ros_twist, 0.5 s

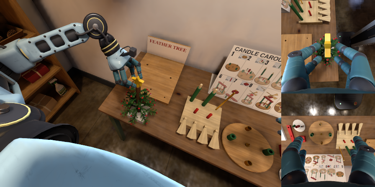R 376 -327 356, 0 0 -100, 0 100 0, 112, tips 19 -66 131, 19 66 131, -19 66 131, -19 -66 131. L 394 191 291, -3 -54 -84, -100 4 1, 32, tips 18 24 131, 19 -24 131, -19 -24 131, -19 24 131. Base. Head 25 56. Camera 117 30 676, 50 24 -83, 42 -91 0

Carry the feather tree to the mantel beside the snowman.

right_twist: {linear: {x: 0.000, y: 0.001, z: 0.000}, angular: {x: 0.00, y: 0.00, z: 0.00}}
right_gripper: {position: 0.112}
right_thumb: {thumb_x: 0.000, thumb_y: 0.000, thumb_z: 0.000}
right_index: {index_x: 0.000, index_y: 0.000, index_z: 0.000}
right_middle: {middle_x: 0.000, middle_y: 0.000, middle_z: 0.000}
right_ring: {ring_x: 0.000, ring_y: 0.000, ring_z: 0.000}
left_twist: {linear: {x: -0.001, y: -0.006, z: -0.013}, angular: {x: -0.68, y: 0.02, z: 0.01}}
left_gripper: {position: 0.033}
left_thumb: {thumb_x: 0.000, thumb_y: 0.000, thumb_z: 0.000}
left_index: {index_x: 0.000, index_y: 0.000, index_z: 0.000}
left_middle: {middle_x: 0.000, middle_y: 0.000, middle_z: 0.000}
left_ring: {ring_x: 0.000, ring_y: 0.000, ring_z: 0.000}
cmd_vel: {linear: {x: 0.000, y: 0.000}, angular: {z: 0.000}}
head: {pan: 0.00, tilt: 0.00}
